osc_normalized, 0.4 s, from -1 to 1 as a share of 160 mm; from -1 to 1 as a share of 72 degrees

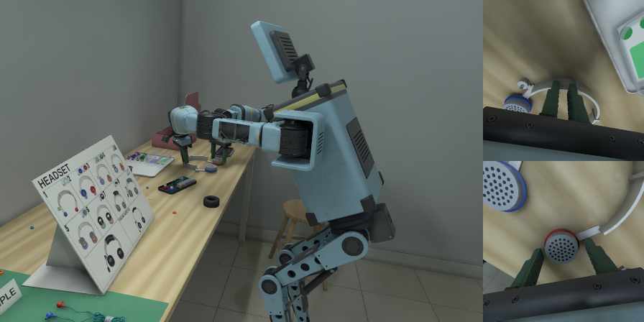R 537 -149 32, 0 1 -100, 95 -31 0, 68. L 634 -3 38, -13 -20 -97, 84 -55 0, 14. Base. Camera -253 1421 586, 37 -88 -30, -90 -42 10

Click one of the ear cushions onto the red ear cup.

[0.030, -0.016, 0.406, 0.000, 0.000, 0.072, -0.23, -0.090, 0.081, 0.327, 0.022, -0.015, 0.000, 0.74, 0.000, 0.000, 0.000]
